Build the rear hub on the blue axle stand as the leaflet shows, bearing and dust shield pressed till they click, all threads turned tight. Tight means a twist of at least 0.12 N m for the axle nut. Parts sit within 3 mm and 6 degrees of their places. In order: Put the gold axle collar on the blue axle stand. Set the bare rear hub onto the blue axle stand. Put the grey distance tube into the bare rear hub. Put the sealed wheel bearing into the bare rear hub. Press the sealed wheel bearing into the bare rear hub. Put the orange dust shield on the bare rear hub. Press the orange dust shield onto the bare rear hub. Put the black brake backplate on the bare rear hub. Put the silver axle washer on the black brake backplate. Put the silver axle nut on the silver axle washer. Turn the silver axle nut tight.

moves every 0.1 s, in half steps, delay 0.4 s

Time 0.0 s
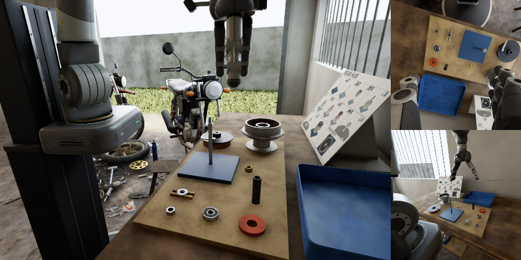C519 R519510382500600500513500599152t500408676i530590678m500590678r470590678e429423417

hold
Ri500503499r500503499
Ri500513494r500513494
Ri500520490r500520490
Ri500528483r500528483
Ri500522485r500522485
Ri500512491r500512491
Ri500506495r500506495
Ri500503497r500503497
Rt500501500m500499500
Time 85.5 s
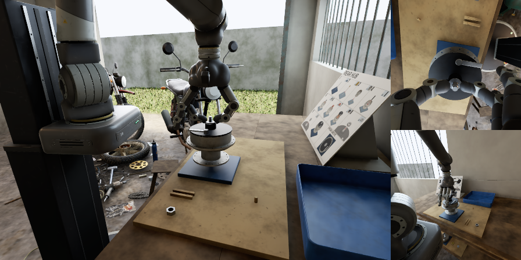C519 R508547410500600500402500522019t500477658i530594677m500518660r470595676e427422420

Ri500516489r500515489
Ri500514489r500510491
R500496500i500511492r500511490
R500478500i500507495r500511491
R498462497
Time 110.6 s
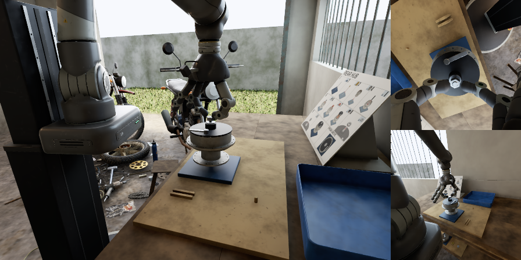C519 R508544410500600500433500574020t500477658i530624657m500520660r470625657e426422425

Rt500499500m500495500
Rt500502498i500499501m500495498r500499501
Rt500504496i500493506m500492495r500493506
Rt500503498m500496497
R500500500500502500500t500503498i500492506m500495497r500492506e502502511
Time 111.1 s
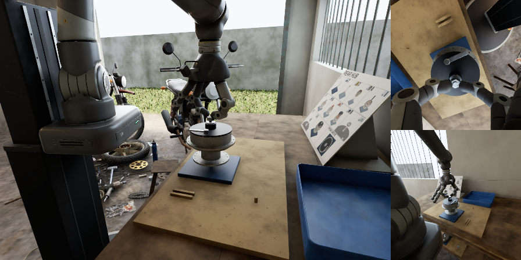C519 R508544410500600500433500574012t500481659i530624657m500516661r470625657e426422425

R500500500500524500500t500504498i500494505r500494505e502502520
R501500502500550500500t500505497i500493505m500493496r500493505
R503500501500560500500t500506497i500494504m500492496r500494504
R503500501500570500500
R503500501500588500500i500495503m500490495r500495503
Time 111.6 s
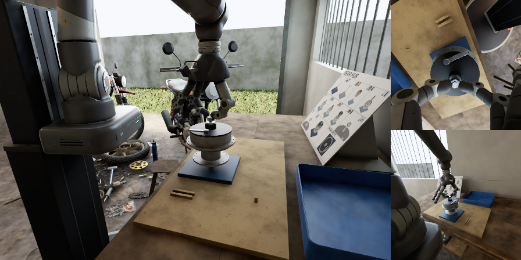C519 R508544410500600500435500576012t500480658i530616664m500515660r470617663e426422427

R503500501500598500500t500507497i500495503r500495503
R502500499500594500500t500507496i500494503m500489494r500494504
R502500499500586500500t500508496i500495503m500488494r500495503
R502500499500592500500i500495503m500487493r500495503
R502500499500602500500t500509495i500495503m500486493r500496502
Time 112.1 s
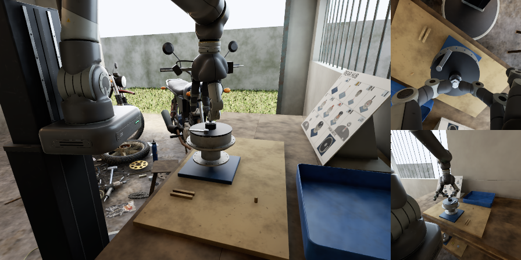C519 R508544410500600500501500600011t500480658i530608669m500515660r470609669e429424441

R502500499500606500500i500495502m500485492r500495502
R501500497500606500500t500510495i500495502r500495502
R501500497500608500500e545564589
R501500497500608500500i500497501r500497502
R499502498500606500500
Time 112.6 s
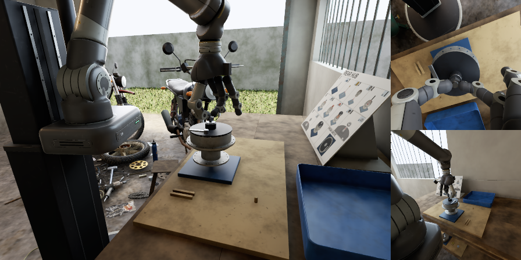C519 R509544410500600500581500558011t500481658i530601674m500515660r470601673e437434465

R499502498500608500500e548582567
R499502498499608503500
R499502498499608503500
R499502498500608500500e548588544
R497502499500608500500
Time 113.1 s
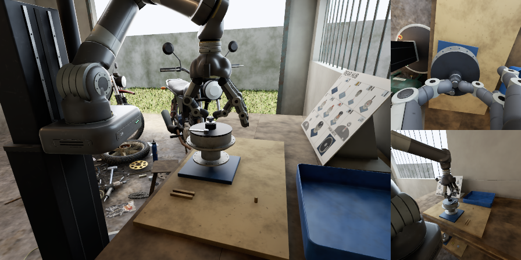C519 R509544410501600500591500459011t500481659i530595675m500515661r470596676e450453486

R497502499500606500500
R497502499500606500500e544590520
R497502499501608502500
R498502501501608502500
R498502501500608500500
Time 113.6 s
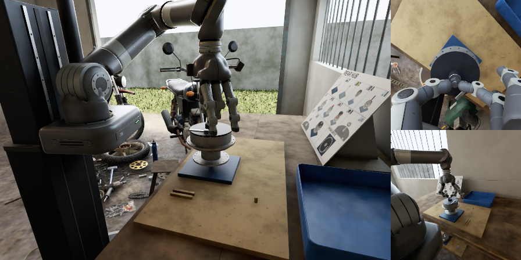C519 R509544410500600500509500400011t500481659i530595676m500515661r470595676e463477497

R498502501500608500500e537582497
R498502501501608502500
R498502501501608502500
R499502503501608502500
R501502502502608499500
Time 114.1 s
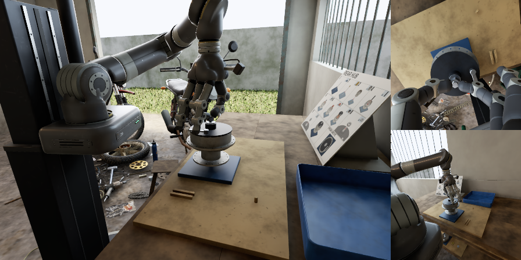C519 R508544410501600499418500442011t500481659i530595676m500515661r470595676e474501499

R501502502502608499500
R501502502501606502500
R501502502501602502500
R501502502503598501500
R501502502503596501500
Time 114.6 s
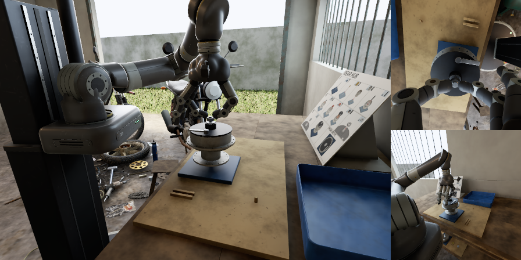C519 R508544410501600500409501542011t500481659i530595676m500515661r470595676e481517495

R503502501501594502500
R503502501500580500500
R500502500500544500500
hold
hold
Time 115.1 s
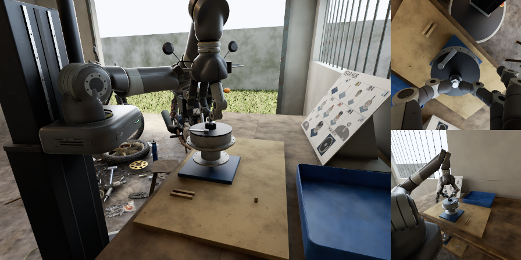C519 R508544410500600500484500599011t500481659i530595676m500515661r470595676e484524492

Rt500509495i500500501m500486492r500499500
Rt500504498m500493497
Rt500499500i500499500m500500501r500501500
Rt500498500i500499500m500502500r500501500e496490505
Rt500496500i500500499m500503500
R500500500t500495500m500505500
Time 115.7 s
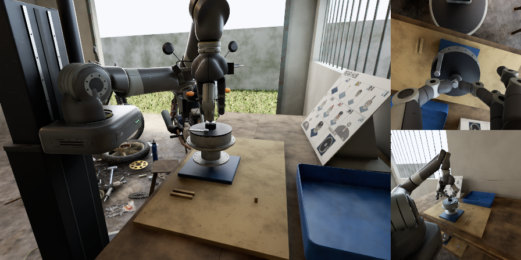C519 R508544410500600499513501599011t500481659i530595676m500515661r470594676e484524493

Ri500504498m500505500r500503498
Rt500499500i500512494r500512493
Ri500519490m500501500r500517490
R498500501500470500500t500501499i500521487r500516490e490480510
R498500501500428500500i500516489r500515489
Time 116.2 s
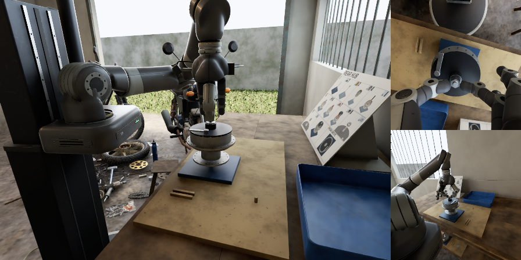C519 R509544410500600500513500599020t500476659i530595675m500520661r470596676e483523493

R497500499500404500500i500511492m500500499r500512491e478446518
R499500498500396500500i500507495r500509493
R499498498500394500500r500505496
R497498499500396500500i500501499
R499500498499396498500r500502499
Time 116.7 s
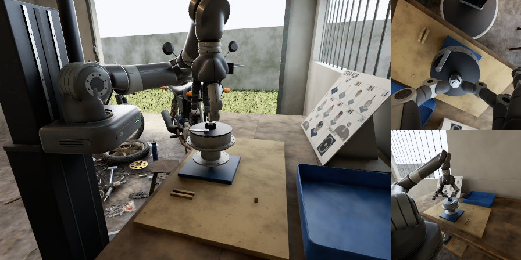C519 R508544410500600500467500594021t500477658i530621660m500521661r470619661e480515496

R500500500499396498500
R500500500498396501500i500502498
R499498498497396499500
R499498498499396498500
R497500499500396500500i500503497r500502498e462426490
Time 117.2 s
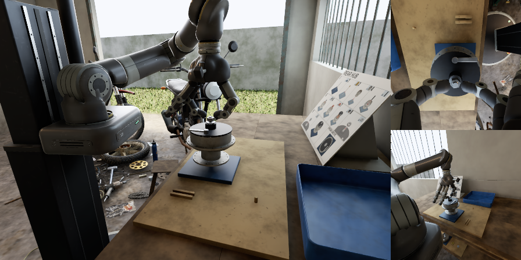C519 R508544410500600501402500520021t500477658i530623659m500521660r470625657e472496499

R500500500498396501500
R502500499497396499500
R500498500499396498500
R500498500500396500500r500503497
R500500500500398500500
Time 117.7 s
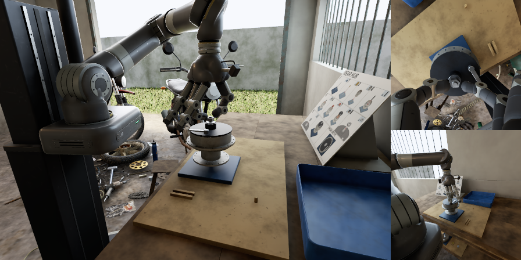C519 R508544410500600500432500427021t500477658i530622659m500521660r470623659e461474496

R502500499500398500500
R500498500500396500500
R501498502499396498500
R501500502499396498500
R500500500500396500500e462442423
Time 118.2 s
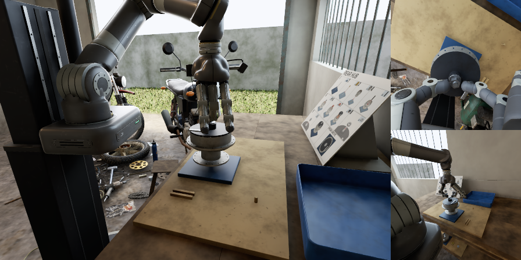C519 R509544410500600500526500403021t500477658i530622659m500521660r470622659e448450483

R500498500500396500500
R501500502500396500500
R500500500498400501500
R500500500500408500500
R499500503500410500500e480478433
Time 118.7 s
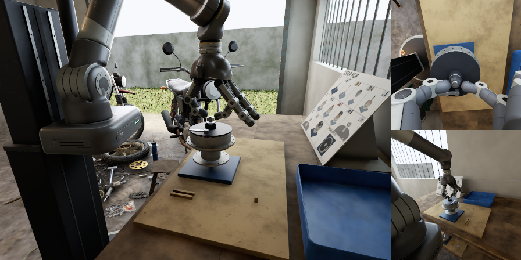C519 R509544410500600501596500472021t500477658i530622659m500521660r470622659e436432461

R498500501500404500500
R498500501500400500500
R497498499500398500500
R500498500499398498500
R499500503500400500500
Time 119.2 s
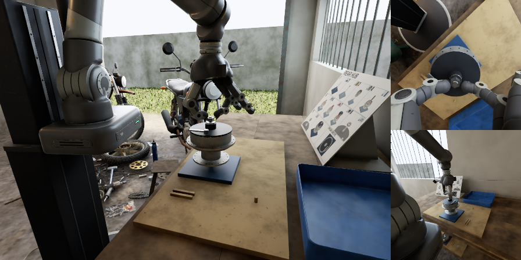C519 R509544410500600500579500562021t500477658i530622659m500521660r470622659e429424438

R498500501500404500500
R498500497500406500500
R498500501500404500500
R498500501500404500500
R499500498500406500500
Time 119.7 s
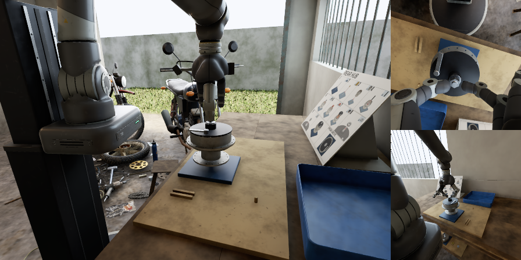C519 R509544410500600501493499600021t500477658i530622659m500521660r470622659e426422425

R498500501500430500500
R500500500500470500500
Re498500504
Re498500504
Re498500501
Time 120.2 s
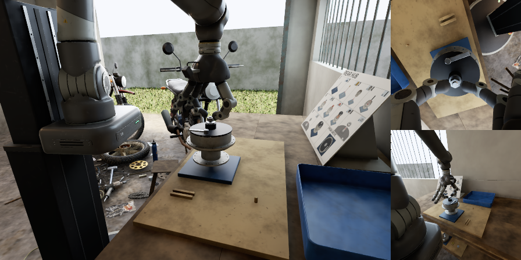C519 R508544410500600500420499560021t500477658i530622659m500521660r470622659e426422424

Re498498501
Re498498501
Re497498499
hold
Ri500503498r500502498
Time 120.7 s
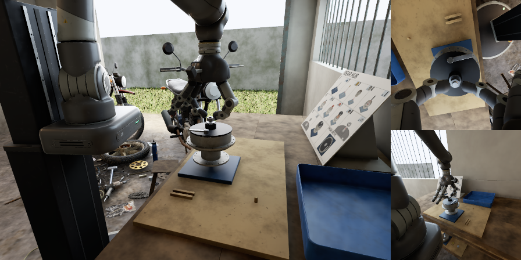C519 R508544410500600500419500558021t500477658i530622659m500521660r470622659e426422424

Rt500505500m500495500
hold
Rr500503497
Rt500499500m500495500
Rm500495500
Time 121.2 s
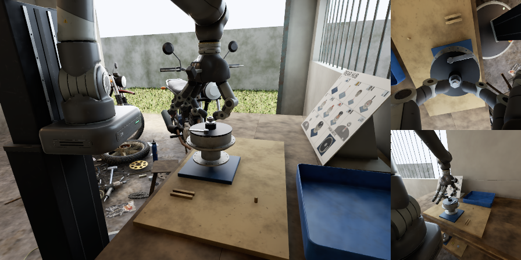C519 R508544410500600500419500559019t500478658i530623658m500520660r470622660e426422424

Rt500499500m500499500
Rt500504498i500497503m500495497r500502498
Rt500505498i500493506m500493496r500498501
R502500499500518500500t500504498i500493506m500495497r500497502
R500500500500544500500t500505498i500492506m500493497r500498502
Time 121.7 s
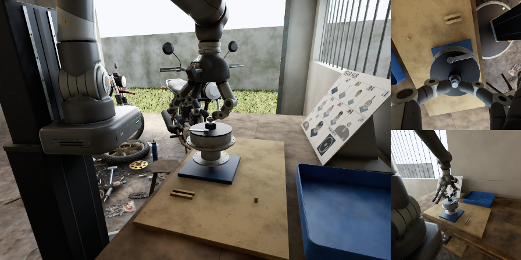C519 R508544410500600500419500559012t500479658i530625657m500515660r470621660e426422425

R500500500500560500500i500492506m500492496r500501500
R500500500500572500500t500506497i500492506m500491495r500501499
R500500500500590500500t500507497i500492505m500490495
R500500500500604500500m500489495r500496503
R502500499500608500500t500508496i500495503m500488494r500494504
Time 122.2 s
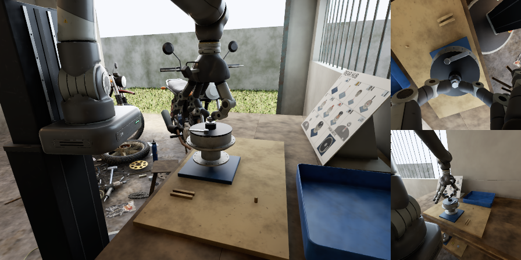C519 R508544410500600500439500579012t500480658i530615665m500515660r470615666e426422426

R502500499500604500500i500494503r500494504
R500500500500594500500i500494504m500487493r500496503
R500500500500586500500t500509495i500494503m500486492r500495503
R500500500500592500500i500495503m500485492
R499500498500600500500i500496502r500498501
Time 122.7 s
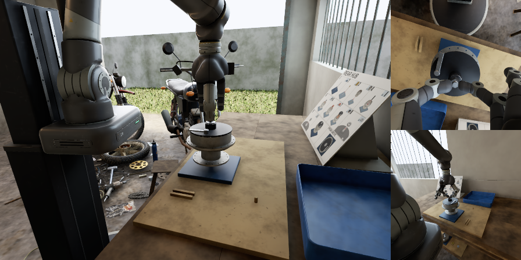C519 R509544410500600500530500596011t500480658i530605671m500515660r470609669e430425444

R499500498500606500500i500496502r500497502
R499500498500608500500r500496502
R499502498500608500500e546568587
R499502498500608500500
R499500498500606500500i500498501r500497501
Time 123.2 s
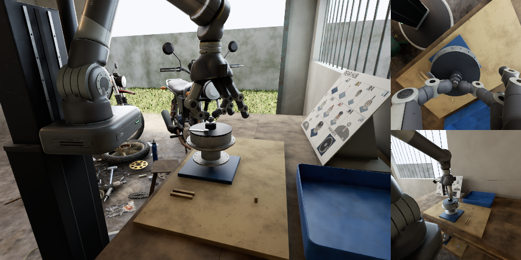C519 R509544410500600500595500532011t500481658i530598675m500515660r470605672e439435467

R499500498500606500500e548584562
R499502498500608500500r500497501
R500502500498608501500i500499500r500496501
R500502500501608502500
R500502500501606502500e548586530
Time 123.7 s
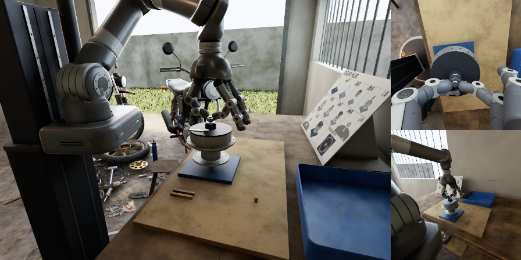C519 R509544410500600500575500434011t500481658i530595676m500515661r470599675e451456488

R500502500500606500500
R498502501500608500500
R500502500500608500500e541586511
R500500500501608502500
R500502500501608502500e540580497
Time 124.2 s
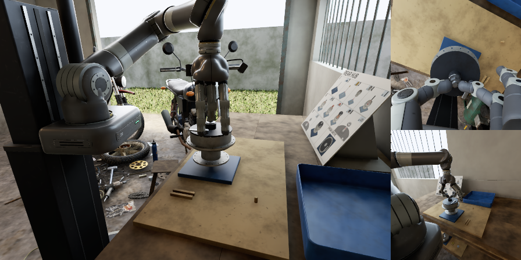C519 R508544410500600500480500402011t500481658i530594676m500515660r470594676e464480498

R500502500500608500500
R500500500500606500500
R500502500503606501500
R500502500503608501500
R500502500501608502500
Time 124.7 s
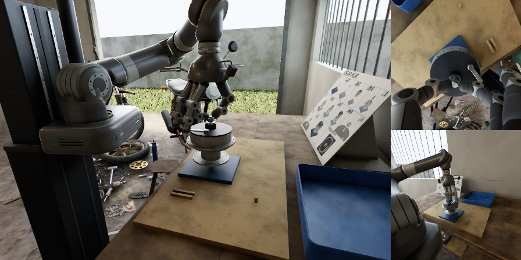C519 R508544410500600499405500469011t500481658i530594676m500515660r470594676e475503499

R500502500501608502500
R500502500501608502500
R500502500501604502500
R502502499501598502500
R500500500500576500500
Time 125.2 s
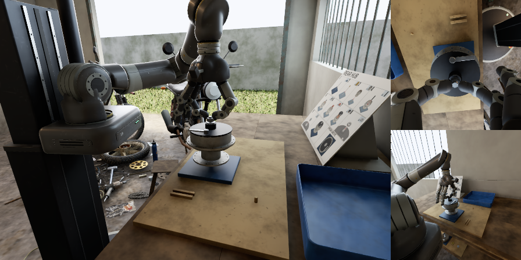C519 R508544410500600500426501567011t500481658i530594676m500515660r470594676e481519495

R500500500502536499500
R500502500503508501500
hold
hold
Rt500505497m500491496
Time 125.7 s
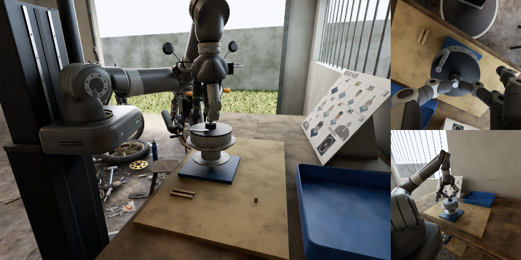C519 R508544410500600500492500600011t500481659i530594676m500515661r470594676e484525493

Rt500501500m500499500
Rt500499500m500501500e498494501
Rt500497500m500503500
Rt500495500m500505500
Rt500495500
Rt500498500i500514493m500504500r500513494
Ri500517491m500502500r500517491
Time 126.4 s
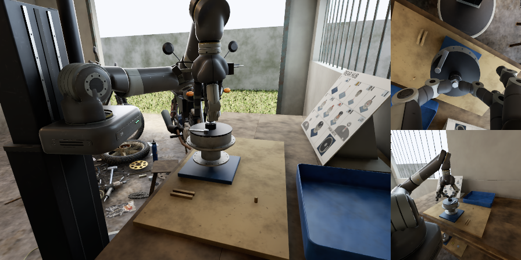C519 R509544410500600500492500600012t500480658i530594676m500515660r470594676e484523493

R497498499500480500500t500501500i500517490r500520488e494482506
R497498499500440500500i500516489r500518488e484460516
R500498500500410500500i500514490
R499500498499398498500i500510492r500508494
R499500498499396498500e473444518
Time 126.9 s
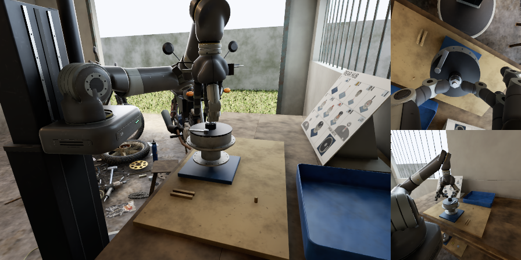C519 R508545410500600500490500599022t500476658i530607670m500521661r470607670e483522493

R497500499498396501500r500502498
R500500500498396501500i500502499
R502500499499396498500
R499498498499396498500r500503497
R499498498499396498500
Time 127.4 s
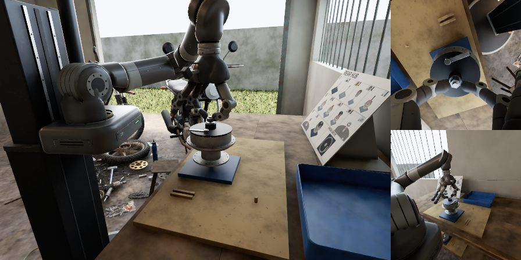C519 R508545410500600501416500554021t500477658i530623658m500521661r470624658e476506498

R500498500500396500500
R500500500498398501500
R500498500497398499500
R500498500499396498500e457424478
R499500498500396500500
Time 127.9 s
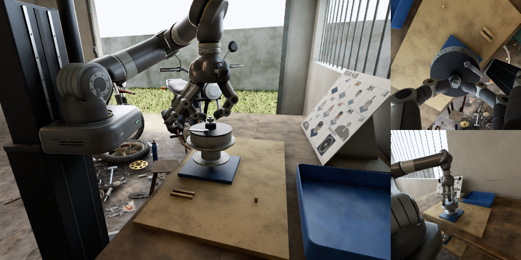C519 R508545410500600501410500456021t500477658i530624658m500521661r470622659e467484498

R501500497500396500500
R500498500499396498500
R500498500499396498500
R501500502498396501500
R503500501498396501500e459432441
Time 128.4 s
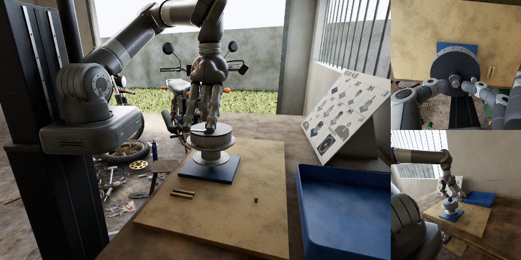C519 R508545409500600501489501401021t500477658i530624658m500521661r470622659e455461490

R500498500500398500500
R498498501500398500500
R500500500500396500500
R501500502500396500500e462450415
R499500503500396500500
